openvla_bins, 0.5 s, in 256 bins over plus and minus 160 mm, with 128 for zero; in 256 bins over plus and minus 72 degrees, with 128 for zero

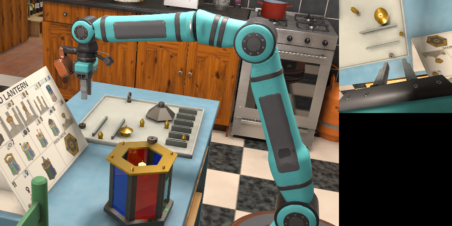R -289 -68 1549, -8 92 39, -15 38 -91, 37. Camera 731, 8 -91 -39

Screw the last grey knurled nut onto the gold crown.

116 182 163 129 121 125 85
